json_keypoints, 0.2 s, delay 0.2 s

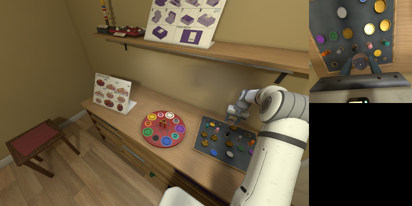R 700 25 142, 1 0 -100, 0 100 0, 49. Base. Camera -6 197 743, 63 42 -65, 55 -83 0
{"arm": {"points": [699.0, 25.1, 261.9, 700.3, -9.7, 142.0, 700.4, 59.5, 141.9]}, "base": [0.0, 0.0, 0.000]}

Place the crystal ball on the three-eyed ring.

{"arm": {"points": [652.4, 119.4, 272.7, 653.5, 88.1, 152.6, 653.5, 151.4, 152.8]}, "base": [-0.1, 0.0, 0.000]}
